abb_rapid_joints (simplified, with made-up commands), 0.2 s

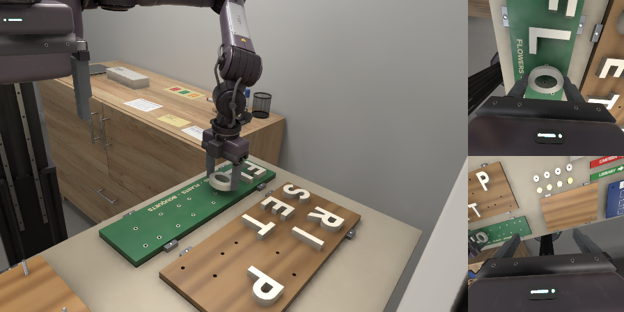R joints 157 3 -141 109 -27 51 -165, 433 -34 322, 0 0 -100, 0 -100 0, 110. L joints 87 89 -117 121 -64 -15 39, 303 377 36, 0 0 -100, 98 18 0, 69. Torso joints 891. Base. Camera 851 -98 479, -65 60 -46, 65 76 9
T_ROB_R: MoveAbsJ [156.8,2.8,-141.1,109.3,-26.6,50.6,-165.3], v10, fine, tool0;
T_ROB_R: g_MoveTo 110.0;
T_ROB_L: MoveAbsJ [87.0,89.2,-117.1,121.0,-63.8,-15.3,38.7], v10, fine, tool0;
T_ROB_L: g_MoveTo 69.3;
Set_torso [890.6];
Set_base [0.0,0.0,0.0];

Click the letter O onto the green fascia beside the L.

T_ROB_R: MoveAbsJ [156.7,2.7,-141.2,109.2,-26.5,50.7,-165.4], v10, fine, tool0;
T_ROB_L: MoveAbsJ [86.3,88.5,-117.4,120.3,-62.8,-15.4,38.4], v20, fine, tool0;
T_ROB_L: g_MoveTo 54.8;
Set_base [-0.2,0.0,0.0];
